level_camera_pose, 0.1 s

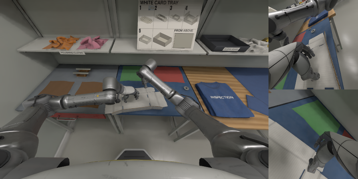R 87 592 530, 7 93 -36, -15 36 92, 28, tips 15 20 122, 17 81 123, 7 47 80, -11 43 71. L -23 559 366, 2 100 2, -90 2 -44, 64, tips 12 -11 134, 25 -91 135, 6 -92 135, -11 -93 132. Base. Head 0 50. Camera 638, 0 77 64, 100 0 0
R522648382507593464485536592028t500500500i500500500m500500500r500500500 L494640341502600502410502456064t500500500i500500500m500500500r500500500 B500500500 E500500

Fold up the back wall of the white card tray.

R522647384507592460485540590028 L494638340502600504418504442045t502489500i500511500m500511500r500511500
